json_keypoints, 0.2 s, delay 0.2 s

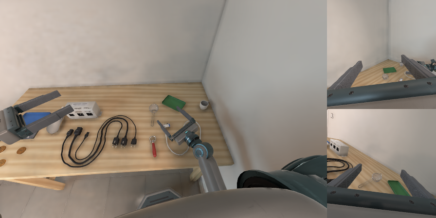R 523 -146 184, 93 35 -9, 36 -91 21, 128. L 514 272 418, 57 -82 -7, -81 -57 12, 128. Camera 127 -16 747, 62 -15 -77, -24 -97 0
{"right": {"points": [410.8, -188.4, 194.6, 495.8, -78.9, 169.0, 549.5, -213.3, 199.8]}, "left": {"points": [445.8, 370.1, 426.1, 453.7, 229.3, 426.5, 574.0, 313.9, 409.1]}}

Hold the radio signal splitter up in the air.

{"right": {"points": [386.3, -214.5, 184.6, 489.9, -119.7, 173.0, 517.5, -265.1, 174.9]}, "left": {"points": [445.7, 370.1, 426.4, 453.6, 229.3, 426.6, 573.9, 313.9, 409.5]}}
